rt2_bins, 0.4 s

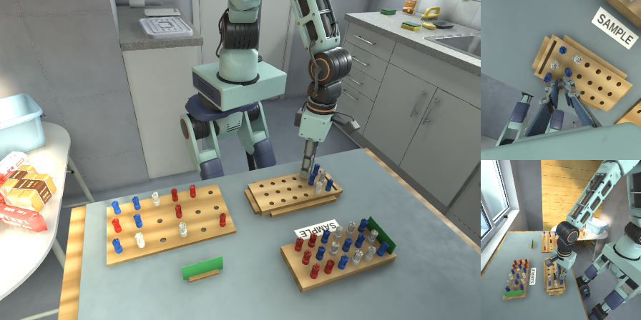R 447 -55 62, 1 0 -100, 50 -87 0, 13. Base. Camera 828 -549 563, -63 46 -63, 56 83 4

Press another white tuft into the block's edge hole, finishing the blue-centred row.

0 128 128 128 128 128 128 195 128 128 128
